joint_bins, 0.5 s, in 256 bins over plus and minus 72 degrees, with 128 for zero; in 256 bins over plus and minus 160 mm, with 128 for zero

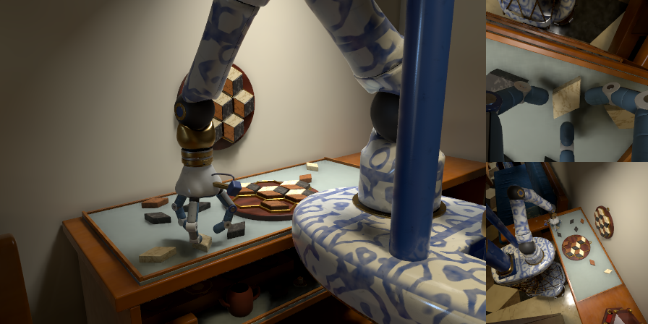R joints -79 34 -38 125 39 33 -64, 312 271 32, 0 0 -100, 23 97 0, 47, tips 0 -32 133, 28 16 133, -27 16 133. Torso joints 537. Base. Camera -343 622 374, 79 -55 -25, -58 -82 -3

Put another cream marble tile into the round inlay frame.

132 131 132 128 131 125 125 69 128 132 128 125 127 128 131 125 128 128 128 128 128
